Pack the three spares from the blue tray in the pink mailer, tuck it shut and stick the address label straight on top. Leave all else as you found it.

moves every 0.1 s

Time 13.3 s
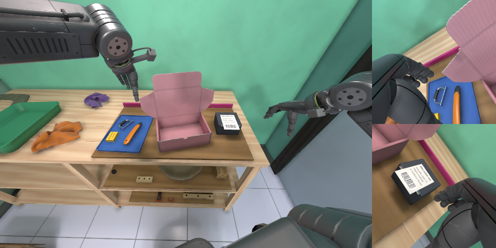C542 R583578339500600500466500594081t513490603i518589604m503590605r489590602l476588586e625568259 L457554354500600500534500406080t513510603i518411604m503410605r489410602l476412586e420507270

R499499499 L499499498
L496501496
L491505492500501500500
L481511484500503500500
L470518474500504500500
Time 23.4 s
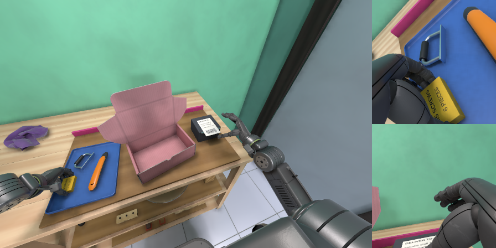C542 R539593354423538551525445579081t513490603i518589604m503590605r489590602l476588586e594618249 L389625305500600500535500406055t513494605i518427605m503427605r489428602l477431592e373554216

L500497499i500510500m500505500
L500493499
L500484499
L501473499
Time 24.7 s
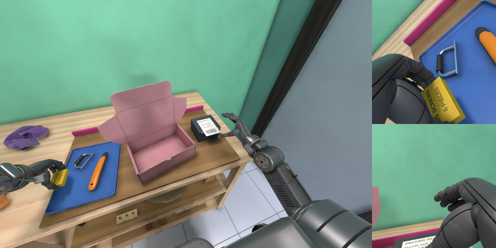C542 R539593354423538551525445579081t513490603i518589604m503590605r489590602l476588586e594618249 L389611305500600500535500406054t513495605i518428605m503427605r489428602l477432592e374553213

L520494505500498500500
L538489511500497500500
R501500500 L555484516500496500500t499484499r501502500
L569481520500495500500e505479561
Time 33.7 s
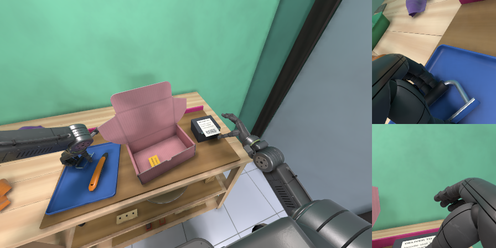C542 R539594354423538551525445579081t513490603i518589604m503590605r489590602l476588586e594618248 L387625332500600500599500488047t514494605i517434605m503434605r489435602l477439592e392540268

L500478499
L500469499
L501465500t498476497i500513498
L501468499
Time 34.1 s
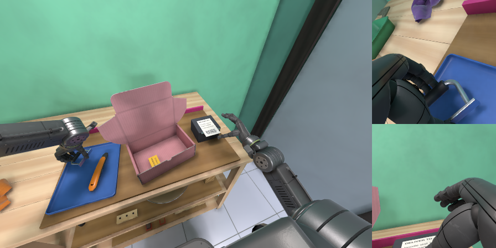C542 R539594354423538551525445579081t513490603i518589604m503590605r489590602l476588586e594618249 L387616332500600500599500488047t513494605i517434605m503434605r489435602l477439592e391537265

L500478500
L500488499
hold
hold
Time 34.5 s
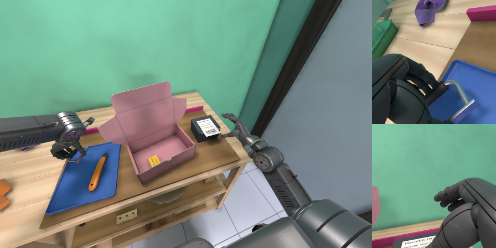C542 R539594354423538551525445579081t513490603i518589604m503590605r489590602l476588586e594618248 L387612332500600500599500488047t513494605i517434605m503434605r489435602l477439592e391534264

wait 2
L500499499
L501497495500501500500
L504493489500503500500
L509486477500506500500
L514477462500510500500e485481465
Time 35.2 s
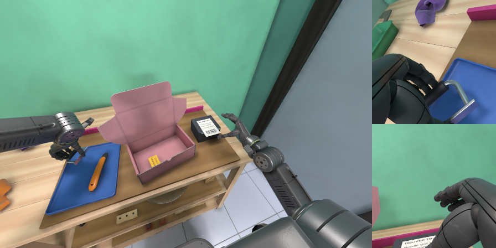C542 R539594354423538551525445579081t513490603i518589604m503590605r489590602l476588586e594618248 L388611330500600500599500486047t512494605i517434605m503434605r489435602l477439592e390533261

L520470450500513500500e482478453
L526466443500516500500e482479446
L535469450500517500500e488481455
L545476466500518500500e501476477
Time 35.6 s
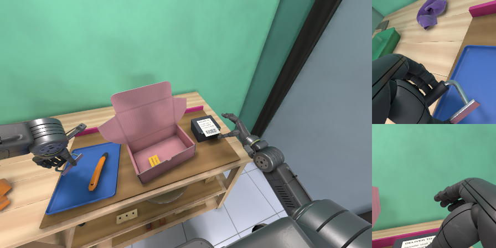C542 R539594354423538551525445579081t513490603i518589604m503590605r489590602l476588586e594618249 L395601315500600501596500471047t512494605i517434605m503434605r489435602l477439592e384526247

L556486487500518500500e514475504
L565494506499518500500e525477529
L573500519499518500500e535480545
L577504526499518499500e546479553
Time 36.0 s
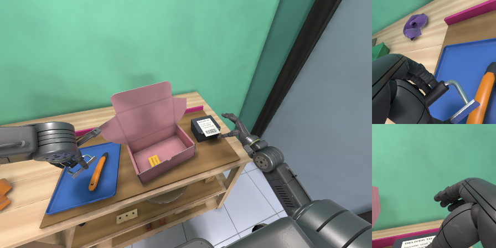C542 R539594354423538551525445579081t513490603i518589604m503590605r489590602l476588586e594618249 L413598313499600500588501453047t512494605i517434605m503434605r489435602l477439592e390519251

L579505528500519499500e550484554
L579506529500519499500e551491552
L579506529500519499500e550499549
L579506530500519499500e549504545
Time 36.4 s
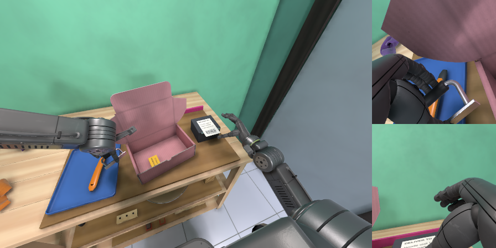C542 R539594354423538551525445579081t513490603i518589604m503590605r489590602l476588586e594618249 L436600322499600500578501437047t512494605i517434605m503434605r489435602l477439592e405515267

L580506530500519499500e551508542
L580506530501519499500e551511539
L579507529501518499500e552513535
L576509529501517499500e551517532
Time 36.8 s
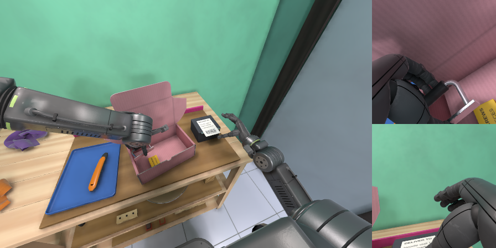C542 R539594354423538551525445579081t513490603i518589604m503590605r489590602l476588586e594618248 L460602332499600500564500423047t512494605i517434605m503434605r489435602l477439592e421518280

L570516527501515499500e546527531
L561526526501512499500e538541531
L550536523e527554529
L539544519e520564526
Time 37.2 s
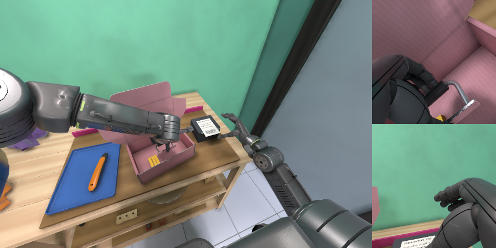C542 R539594354423538551525445579081t513490603i518589604m503590605r489590602l476588586e593618249 L480609340499600500553500415047t512494605i517434605m503434605r489435602l477439592e433528289

L528544515e513564520
L518540510e506557513
L510531505e502546508
L504522502e499534504
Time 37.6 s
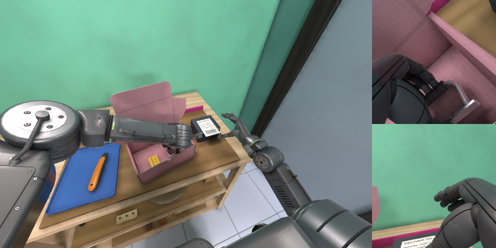C542 R539594354423538551525445579081t513490603i518589604m503590605r489590602l476588586e593618248 L487621344500600500552500414047t512494605i517434605m503434605r489435602l477439592e437546294

L501514500t499488499i500507499m500504499r500502500e498524502
Lt501500500i500501500m500501500r500501500e497518501
Lt500501500i500499500m500499500r500499500l500499500
Lt500501500i500498500m500498500r500498500l500498500
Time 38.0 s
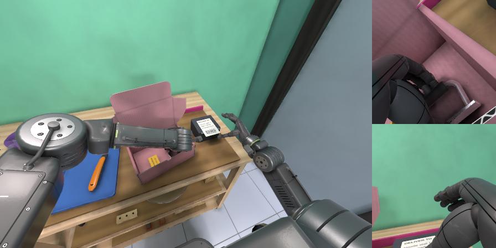C542 R539594354423538551525445579081t513490603i518589604m503590605r489590602l476588586e594618248 L488625345500600500552500414050t513497605i517434606m503434605r489435602l477439592e436552295

Lt500501500i500497500m500497500r500497500l500497500
Lt500502500i500497500m500497500r500496500l500496500
Lt500505500i500491500m500490500r500489500l500489500
Lt500503500l500488499
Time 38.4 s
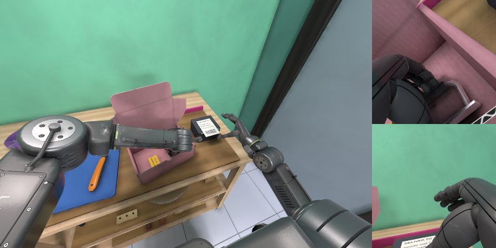C542 R539595354423538551525445579081t513490603i518589604m503590605r489590602l476588586e594618248 L487625345500600501552501414057t513499605i517429606m503429606r489429602l477433592e435553295

Lt500501500m500494500
Lt500498500l501496499
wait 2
Lt500499500l500499500
hold
Ll499498500
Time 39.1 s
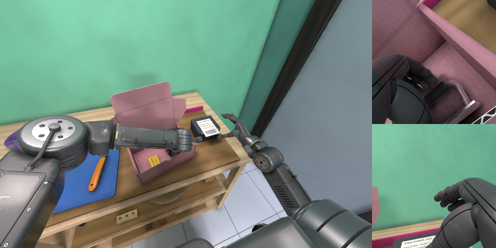C542 R539595354423538551525445579081t513490603i518589604m503590605r489590602l476588586e594618248 L487626345500600501552501414063t513499605i517423606m503423606r489422602l477422591e435553295

hold
Ll500499500
L500497499
L500493499e496502499
L497484497e492496498
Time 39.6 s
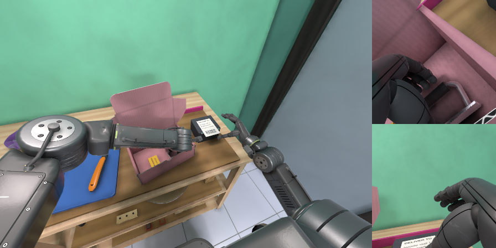C542 R539594354423538551525445579081t513490603i518589604m503590605r489590602l476588586e594618248 L488624345500600501552501414063t513499605i517423606m503423606r489422602l477421590e435553295

L491473493e489479496
L481461487500501500500e484455491
L469453480500502500500e477433482
L458453473500507500500t500495500i500504500m500505500r500505500l500504501e465430473
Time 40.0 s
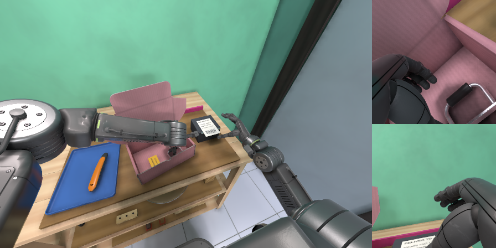C542 R539594354423538551525445579081t513490603i518589604m503590605r489590602l476588586e594618248 L483615342500600501551501414063t513499605i517423606m503423606r489422602l477421590e431542293

L451459468499515500500l500509501e450441464
L447470466499525500500t500495500i500504500m500505500r500505500e436460457
L446481465499535500500t500495500i500504500m500505500r500505500e426478450
L445489465499542500500t500496500i500504500e423490442
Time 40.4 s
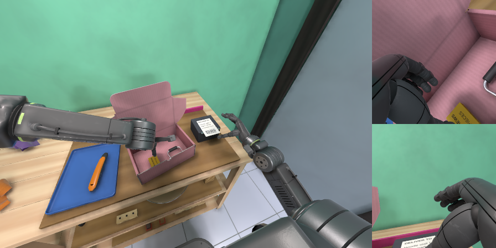C542 R539594354423538551525445579081t513490603i518589604m503590605r489590602l476588586e594618249 L466604332500600501526500403050t513492605i517429606m503430606r489429602l477430591e413527281

L446493465499545500500t500499500i500499500m500501500r500503500e425497435
L447495465499546500500t500493500i500503500m500502500e429507429
L448495465500547500500t500498500i500502500m500501500e434519425
L448495465500547500500t500494500i500503500m500502500e440530422
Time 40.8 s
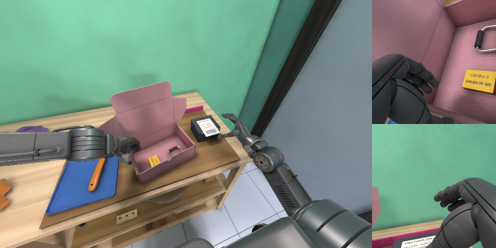C542 R539594354423538551525445579081t513490603i518589604m503590605r489590602l476588586e594618249 L450603321500600499477499403044t513488605i517431606m503432606r489431602l477430591e391528260

L447496466500547500500t500501500m500500499e451534425
L447498471500546499500
L447500479501546499500
L448505491501547499500
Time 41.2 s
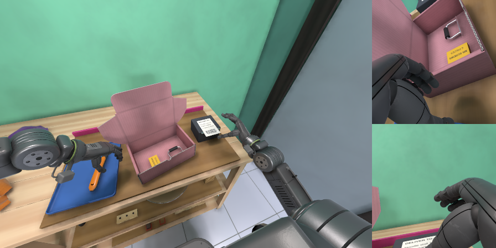C542 R539594354423538551525445579081t513490603i518589604m503590605r489590602l476588586e594618249 L434602313499600499434499425044t513489605i517432606m503432605r489431602l477430591e378538239

L448511503500547499500t500501500m500500501
L450516514500547499500
L452519520500546498500
L459517520501541498500e510517538
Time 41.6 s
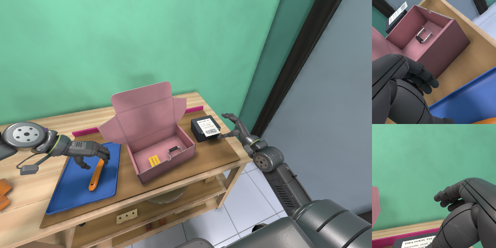C542 R539594354423538551525445579081t513490603i518589604m503590605r489590602l476588586e594618249 L418607317499600499407499464045t513489605i517432606m503432606r489431602l477430591e377547240

L468514516501532499500
L479509510502522500500
hold
L496501502
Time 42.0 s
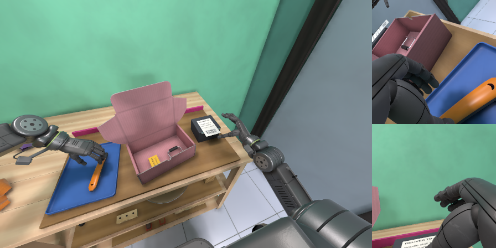C542 R539594354423538551525445579081t513490603i518589604m503590605r489590602l476588586e594618249 L411610320500600500401500487045t513489605i517432606m503432606r489431602l477430591e379550248

hold
hold
L500500500500500500500
hold
hold
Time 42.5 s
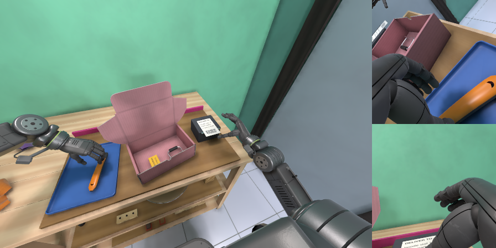C542 R539594354423538551525445579081t513490603i518589604m503590605r489590602l476588586e594618249 L411610320500600500401500488045t513489605i517432606m503432606r489431602l477430591e379550249

L501499499
hold
L501500499
L500504498
L499510497
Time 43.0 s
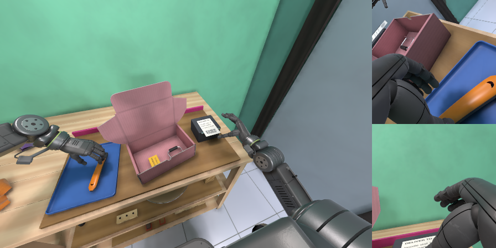C542 R539594354423538551525445579081t513490603i518589604m503590605r489590602l476588586e594618249 L411611320500600500401500488045t513489605i517432606m503432606r489431602l477430591e379550249

L499519497500499500500
L499526496
L499528497
L499525497500499501500t500497500i500503500m500503500r500503500l500504500
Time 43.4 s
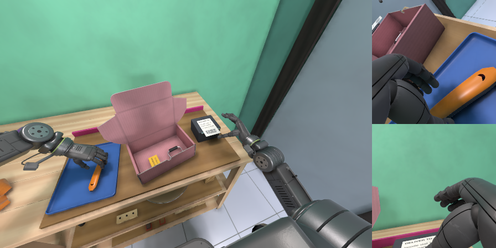C542 R539594354423538551525445579081t513490603i518589604m503590605r489590602l476588586e594618249 L410618320500600500401500487045t513489605i517432606m503432606r489431602l477430591e379554249

L500519498t500495500i500505500m500506500r500505500l500507500
L500514498r500505500
Lt500496500i500506500m500506500r500505500l500506500
L500504499t500496500i500506500m500506500r500505500l500506500
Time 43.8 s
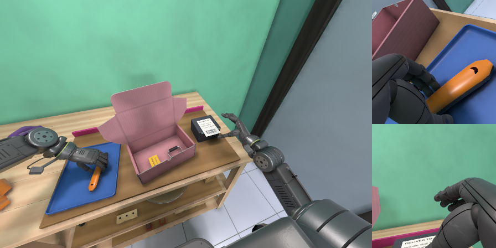C542 R539594354423538551525445579081t513490603i518589604m503590605r489590602l476588586e594618249 L410623319500600500401499487033t513484605i517438606m503439606r489437602l477438591e379556250

Lt500496500i500506500m500506500r500505500l500506500
Lt500496500i500506500m500506500r500505500l500505500
Lt500495500i500506500m500506500r500505500l500505500
Lt499500500i500506500m500501500r500505500l500505500
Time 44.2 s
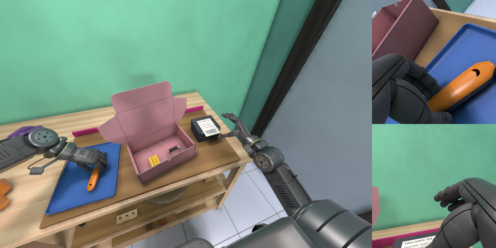C542 R539594354423538551525445579081t513490603i518589604m503590605r489590602l476588586e594618249 L410623319499600500401499487025t513482605i517444606m503445606r489443602l477445591e379556250

Lt500495499i500503499m500502499r500508500l500504500
Lt501489497i500505498m500503498
Lt502482495i500506497m501504498r500502499
Li500507498r501503499
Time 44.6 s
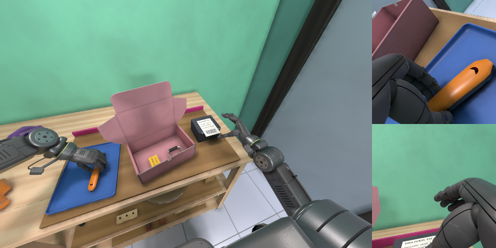C542 R539594354423538551525445579081t513490603i518589604m503590605r489590602l476588586e594618249 L410623319499600500401499487023t514480604i517444605m503445605r489447603l477448591e379556250

Lt500483496i500509498m500504499l500501500
Lm500505499
L501499499t499485496r500503499
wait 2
L501496500e500496502
L501490500e501493501
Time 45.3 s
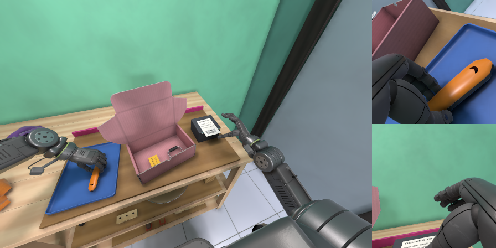C542 R539594354423538551525445579081t513490603i518589604m503590605r489590602l476588586e594618249 L410623319499600500401499487023t514480604i518445606m503446606r489447603l477449591e379556250

L501478500e500488500
L501468499
L501465499
L501468499t498484496
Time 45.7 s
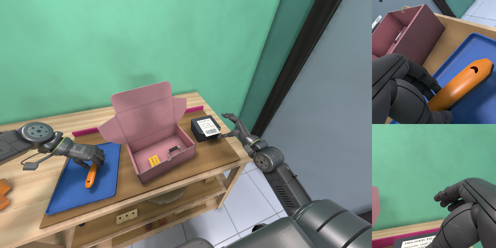C542 R539594354423538551525445579081t513490603i518589604m503590605r489590602l476588586e594618249 L410616319499600500401499487023t514480604i518445606m503446606r489447603l477449591e379552249

L500478499
hold
hold
hold
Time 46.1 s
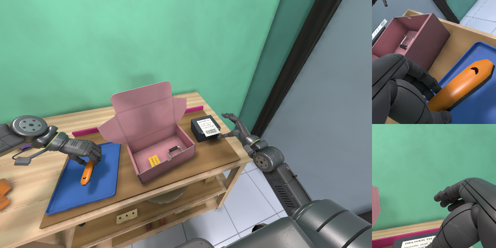C542 R539594354423538551525445579081t513490603i518589604m503590605r489590602l476588586e594618249 L410610319499600500401499487023t513481604i518445606m503446606r489447603l477449591e379550248

hold
L505494497500495499500
L511487494500489499500
L520475490500479500500
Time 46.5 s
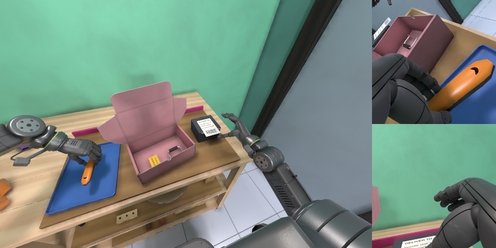C542 R539594354423538551525445579081t513490603i518589604m503590605r489590602l476588586e594618249 L412608319500600500402500481023t513481604i518445606m503446606r489447603l477449591e378550246

L529465486500470500500e492480468
L536456483500462500500e493474463
L540454482501457499500e496471465
L544459488501455499500
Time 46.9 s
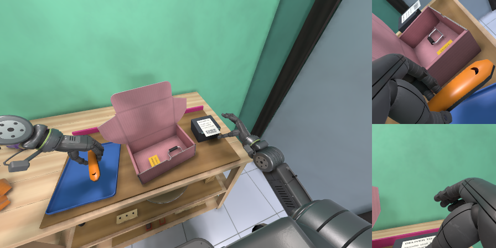C542 R539594354423538551525445579081t513490603i518589604m503590605r489590602l476588586e594618249 L422596314499600500417499445023t513481604i518445606m503446606r489447603l477449591e376543236

L546468497500454499500
L549484511500454499500
L551498523500453499500e522469543
L552509532501453499500
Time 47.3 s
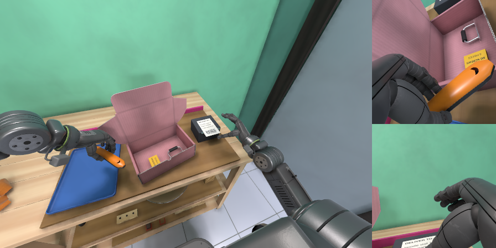C542 R539594354423538551525445579081t513490603i518589604m503590605r489590602l476588586e594618249 L437591318498600498453498412023t513481604i518445606m503446606r489447603l477449591e379532239

L553514538501453499500
L554516541502453499500
L555516542503453499500
L554518542503453499500e569498579
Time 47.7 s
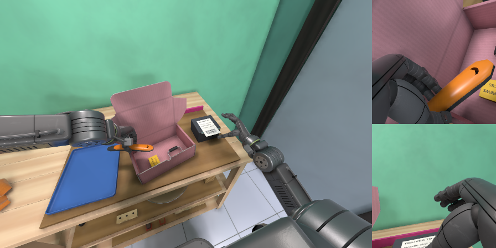C542 R539594354423538551525445579081t513490603i518589604m503590605r489590602l476588586e594618249 L453596330499600498500498400023t513481604i518445606m503446606r489447603l477449591e392527261

L553519541503455499500e578501573
L547526538502460500500e576509563
L540534534501467500500e568520552
L529544528501478500500e552531540
